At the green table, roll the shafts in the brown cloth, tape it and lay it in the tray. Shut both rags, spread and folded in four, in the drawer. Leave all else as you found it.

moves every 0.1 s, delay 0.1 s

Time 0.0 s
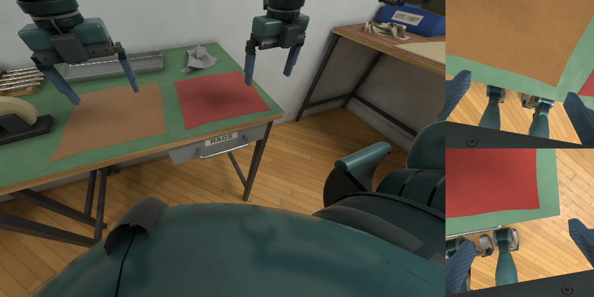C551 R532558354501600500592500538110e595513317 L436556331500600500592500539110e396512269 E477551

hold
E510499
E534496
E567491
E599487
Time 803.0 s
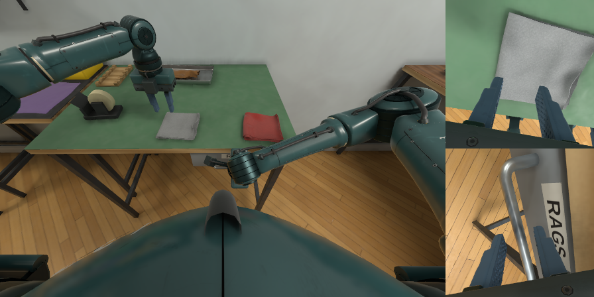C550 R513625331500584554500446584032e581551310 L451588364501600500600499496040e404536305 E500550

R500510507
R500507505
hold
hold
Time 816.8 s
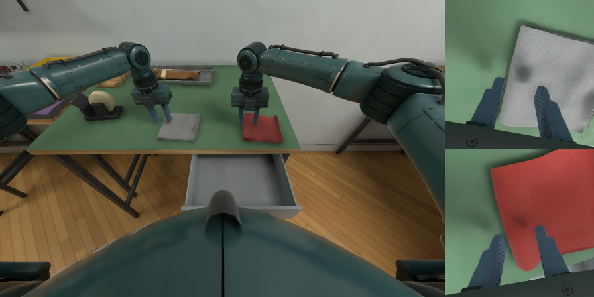C550 R524599362507600500599493486036e576541312 L446601366507600499600493493037e402543304 E500550

hold
R500501501 L500501500
R500503502 L500502500
R500505503499500500500 L500504500
R499507503 L500506500
R499508503 L500508500
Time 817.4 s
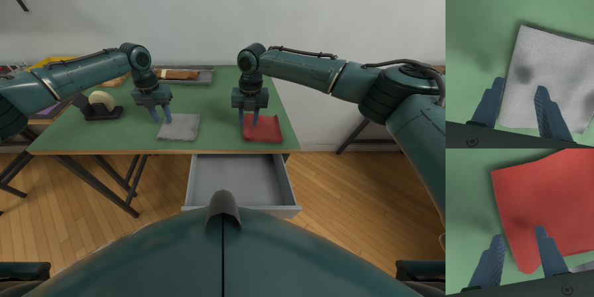C550 R524601363507600499599493486036e575542313 L446602366507600499600493493037e402544304 E500550

R499508504500500499500 L500508500
R500506503 L500505500
R499504502 L499503500
R500502501
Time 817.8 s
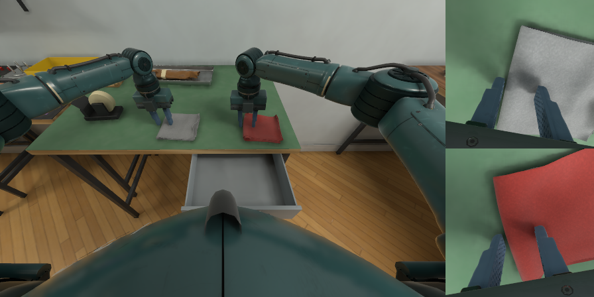C550 R524604364508600498599492486036e573543313 L446605366507600499600493493037e402545304 E500550

hold
hold
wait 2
L500501500
R500502500 L501502500
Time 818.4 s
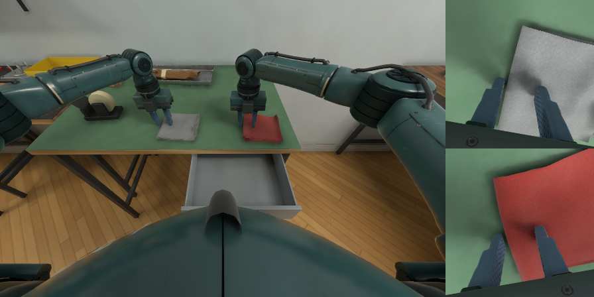C550 R524604364508600499599492486036e573544313 L446605366507600499600493493037e402545304 E500550

R501504500 L501503500
R501504500 L500503500
R500504500 L500504500
R500504500 L500504500
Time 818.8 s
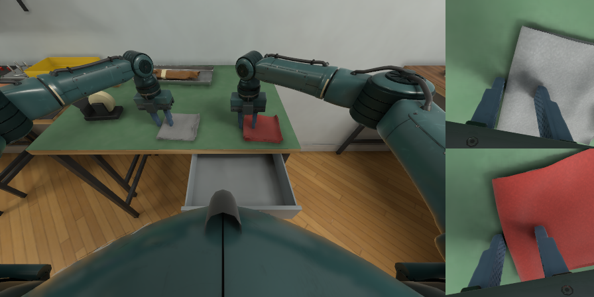C550 R524606364508600499599492486036e573544313 L446607366507600499600493493037e402546304 E500550

R500504500 L500504500
R501504500 L500504500
hold
hold
R501504500499500500494 L501504500500500499493
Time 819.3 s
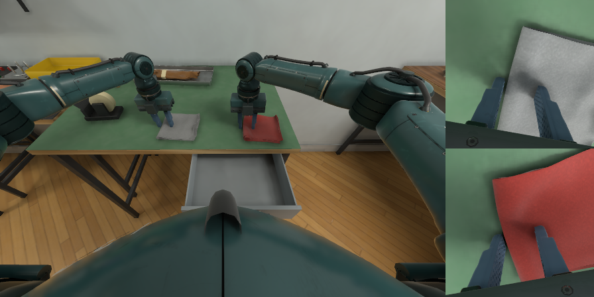C549 R524606364507600499599493486036e573545313 L446607367507600500600493493037e402546304 E500550

R502505500 L502504500
R504505500499500499488 L504504500500500499491
R505504499499500498500 L505504499499500499500
R503504499499500498494 L504504499499500498493
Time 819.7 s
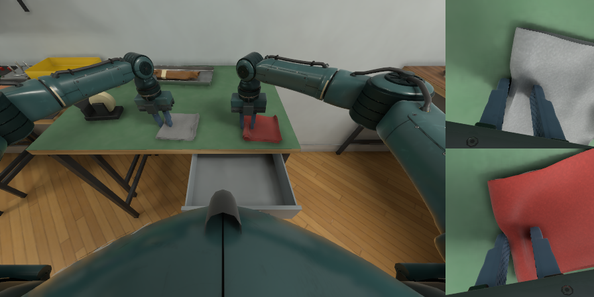C549 R525606364508600499599492487024e573545313 L447607367508600500599492494025e402546304 E500550

R503504499500500497500 L503504500499500497500
R504505500500500497493 L503504500500500497494
R504504500499500497500 L503504500500500497500
R505504499499500497493 L503504499499500498494
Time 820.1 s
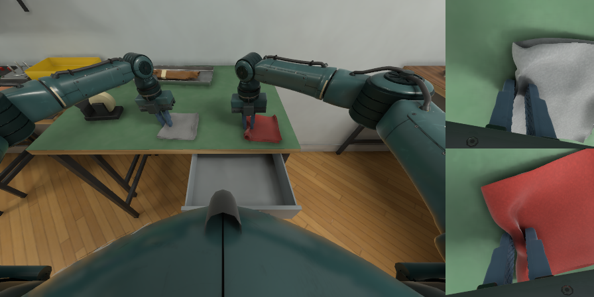C549 R526606364512599499598488487013e573544313 L448607367512599500599488494013e401547304 E500550

R506504499499500498493 L505504499499500499494
R506504499499500499495 L505504499
R504504500499500500495
L502504500
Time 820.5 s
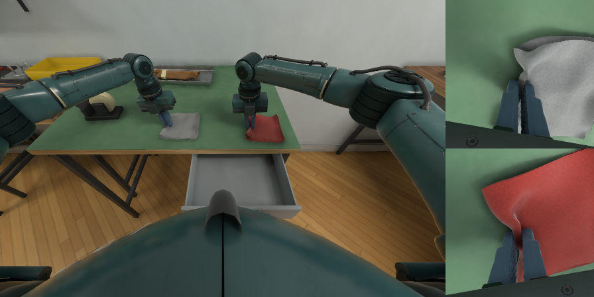C549 R528606364514599498598486487008e573544313 L450607366514599500599486494005e402547304 E500550

hold
hold
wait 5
R501500500
R503499500
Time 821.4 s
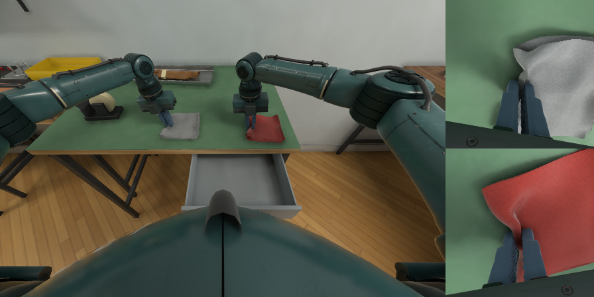C549 R528606364514599498598486487008e573544313 L450607366514599500599486494005e402547304 E500550

R505495500
R506490500
R506486500500500499500
R507485499500499499500
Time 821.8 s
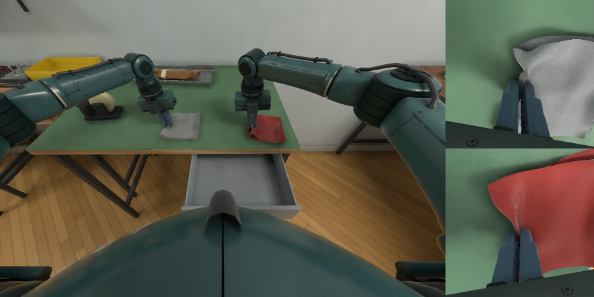C549 R530602364514599498598486487003e575542313 L450607366514599499599486494005e402547304 E500550

R509485499500499499500
R510485500500499499500
R509485500500499499500
R509485500500499499500
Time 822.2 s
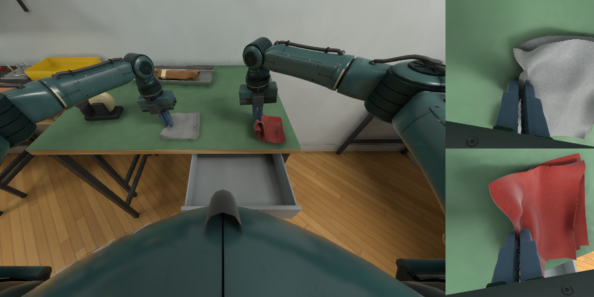C549 R533595363516599498598484488003e578539312 L450607366514599499599486494005e402547304 E500550

R509486500499499498500
R508488499
R506491500500499499500
R504494500
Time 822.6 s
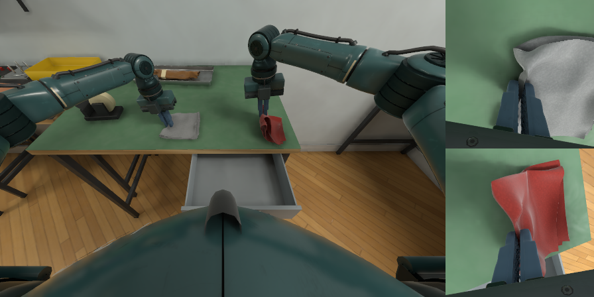C549 R537590363517598498598482490003e581536311 L450607366514599499599486494005e402547304 E500550

R502497500
hold
hold
hold
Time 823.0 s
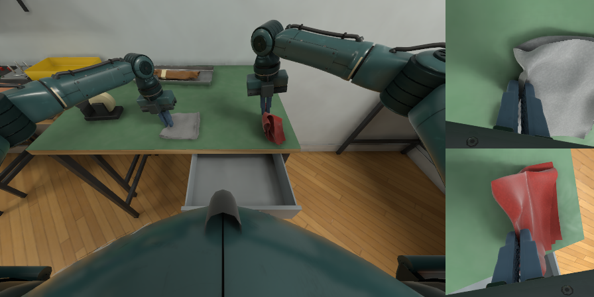C549 R538588363518598498598482490003e581536311 L450607366514599499599486494005e402547304 E500550

hold
hold
R499501500
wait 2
R500501501
hold
R500500500
R501497500
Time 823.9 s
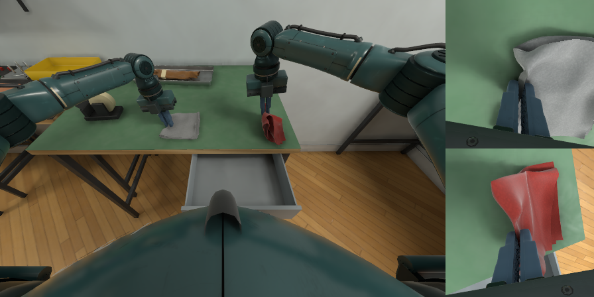C549 R538589363518598498598482490003e581536311 L450607366514599499599486494005e402547304 E500550

R502492500
R503486500500499500500
R504480499e503487498
R504477499500499500500
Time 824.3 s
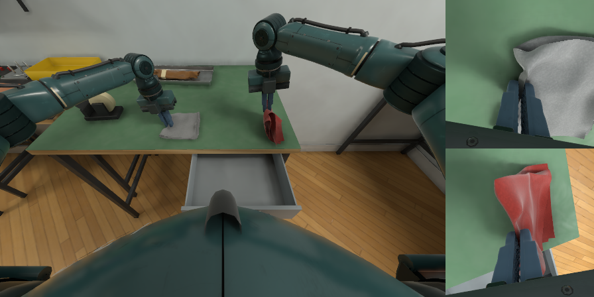C549 R539583362518598498598482491003e582533310 L450607366514599499599486494005e402547304 E500550

R505476498500499500500
R505476497500498500500
R505477495
R505480489499498500500e508484494
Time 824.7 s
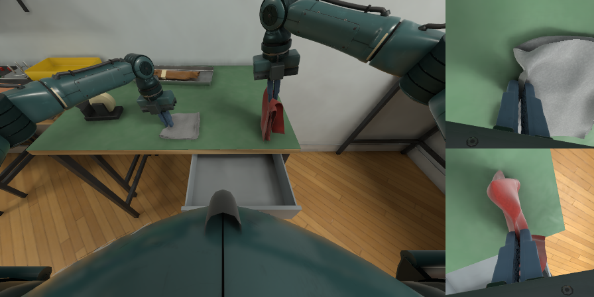C549 R541572361517598499598483493003e584528309 L450607366514599499599486494005e402547304 E500550

R504484484e511479491
R503488480500499500500e513481490
R502492477500498500500e515485489
R502495476e514489490
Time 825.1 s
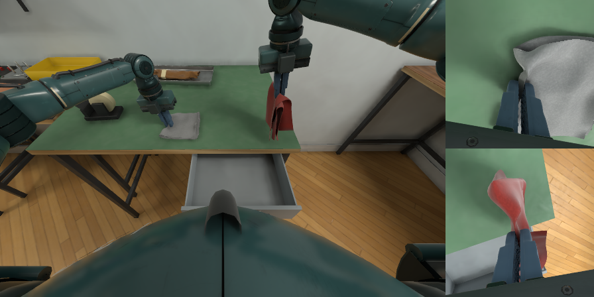C549 R542567352517598500598483496003e590520305 L450607366514599499599486494005e402547304 E500550

R502496476499499500500
R501498476
R501500476500499500500
R501501476
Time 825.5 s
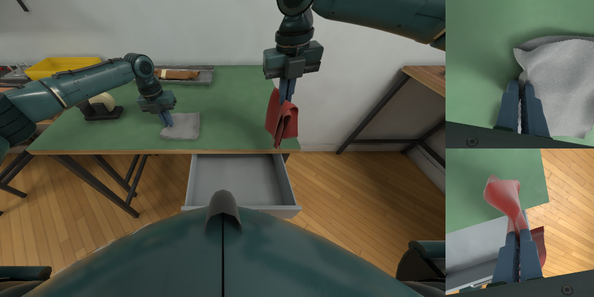C549 R543566341517599500598483497003e595518301 L450607366514599499599486494005e402547304 E500550

R501502476500499500500
R501503476
R500504475499499500500
R500504475
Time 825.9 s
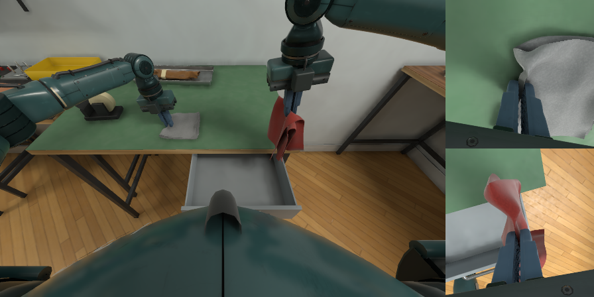C549 R543567330517599500599483499003e600519298 L450607366514599499599486494005e402547304 E500550

R501504476
R500503477
R500503479500499500500e506497494
R500503484
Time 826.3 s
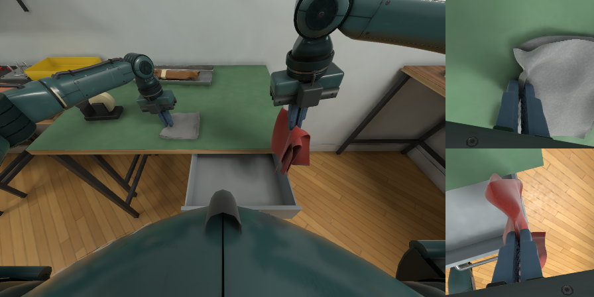C549 R543568320517599500599483499003e604519295 L450607366514599499599486494005e402547304 E500550

R500502490
R500500496
R500500499
hold
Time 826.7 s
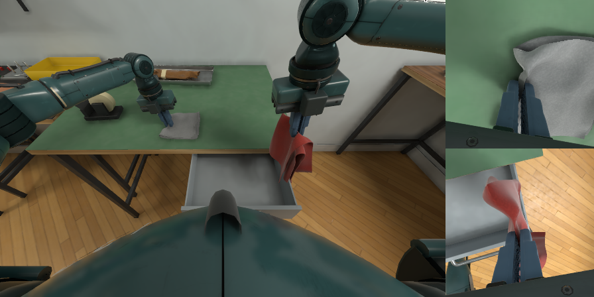C549 R543568317517599500599483500003e604518295 L450607366514599499599486494005e402547304 E500550

hold
hold
hold
hold
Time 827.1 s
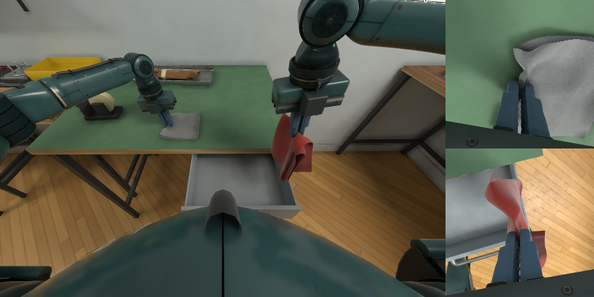C549 R543568317517599500599483500003e604518295 L450607366514599499599486494005e402547304 E500550

hold
hold
hold
hold
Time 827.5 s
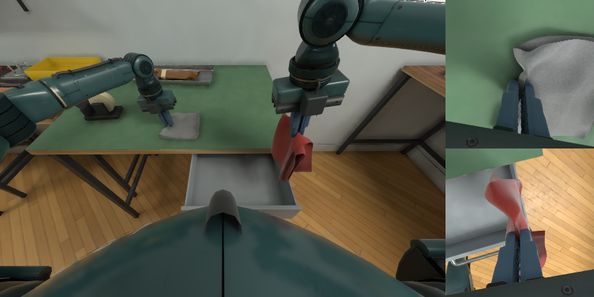C549 R543568317517599500599483500003e604518295 L450607366514599499599486494005e402547304 E500550

hold
R499502500
R497505500
R494510500
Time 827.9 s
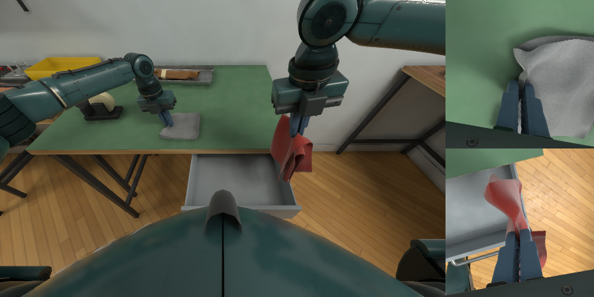C549 R542569317517599500599483500003e604519295 L450607366514599499599486494005e402547304 E500550

R492514500
R491516499
R491517499
R492517500499500500500
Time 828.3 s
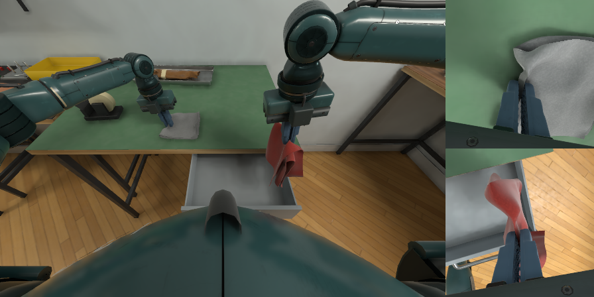C549 R538576317517598500598483500003e601521298 L450607366514599499599486494005e402547304 E500550

R493517500
R495518500
R497519500
R499519500
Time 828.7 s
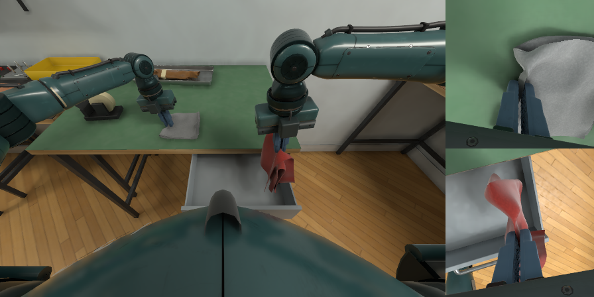C549 R536584317517598499598483500003e599525300 L450607366514599499599486494005e402547304 E500550

R500519500
R500519500
R500519500e498505502
R499519500
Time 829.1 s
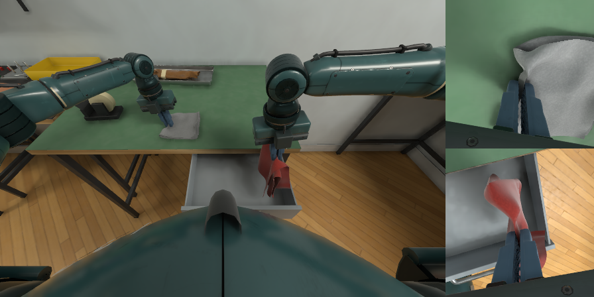C549 R536592317517598499598483500003e599528301 L450607366514599499599486494005e402547304 E500550

R497518500
R495518500500500499500
R493517500
R491517499500500499500
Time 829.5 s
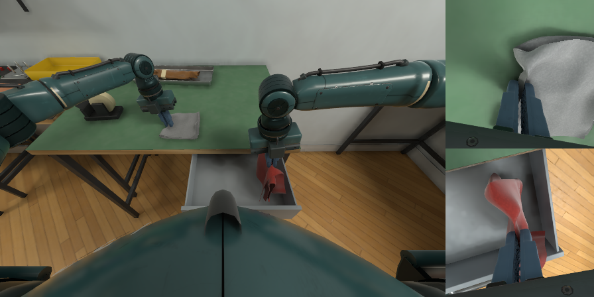C549 R534600316518598499598482500003e596532304 L450607366514599499599486494005e402547304 E500550

R489516500500500499500
R488515500500500499500
R488514500
R488515500500500499500
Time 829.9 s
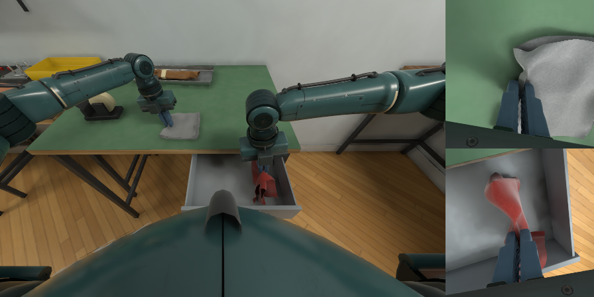C549 R529607316520598499598480500003e591536307 L450607366514599499599486494005e402547304 E500550

R488515500
R488515500
R489515500501500499500
R489515500
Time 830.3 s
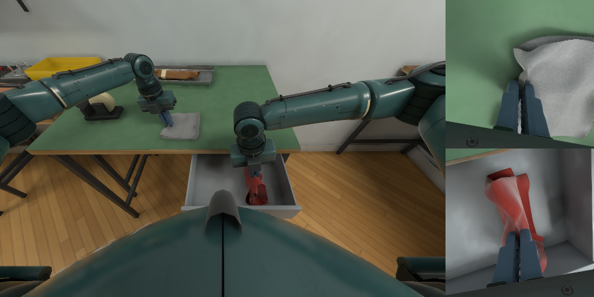C549 R524613316521598499598479500003e584540310 L450607366514599499599486494005e402547304 E500550

R488515500
R489515500
R489515500500500499500
R489515500
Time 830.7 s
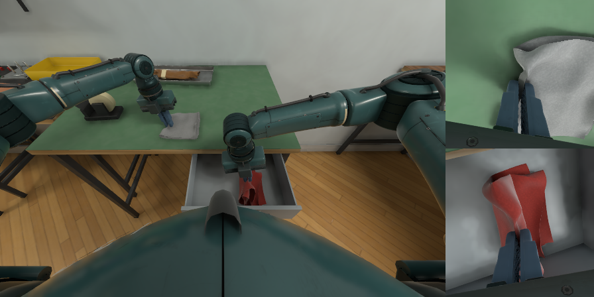C549 R520620316522597500597478499003e578544312 L450607366514599499599486494005e402547304 E500550

R488515500e484508503
R489516500500500499500e485507503
R489516500e484507503
R490515500
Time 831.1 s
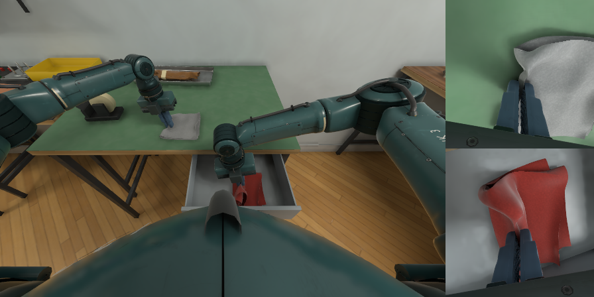C549 R515626316524597500597476499003e572547313 L450607366514599500599486494005e402547304 E500550

R490513501
R493511500500499499500
R496507500
R498503500500500500500
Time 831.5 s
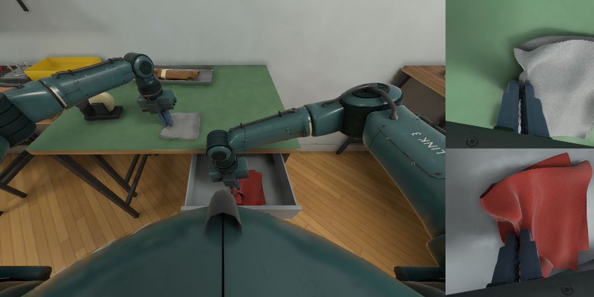C549 R512631316525597500597475500003e568550314 L450607366514599499599486494005e402547304 E500550

hold
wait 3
R498502501
R496503501
R493504500
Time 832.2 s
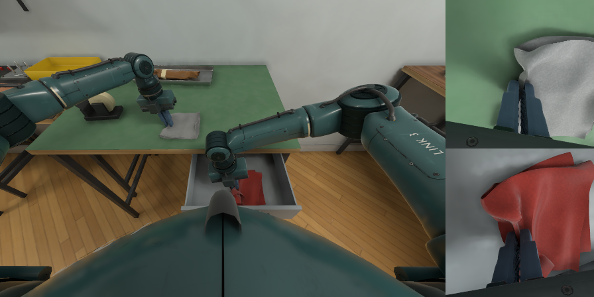C549 R511631316525597500597475500003e567551314 L450607366514599499599486494005e402547304 E500550

R491505500500500501512
R492504500500500503500
R494501501500500504522
R496499501500500504500
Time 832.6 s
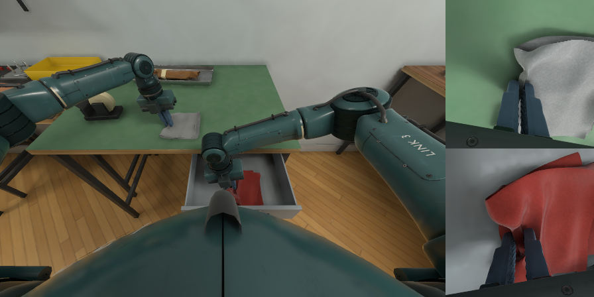C549 R508633316522598500598478500020e565552314 L450607366514599499599486494005e402547304 E500550

R497498500500500504500
R498494500500500505500
R499489500500500505500
R500486500500500505500
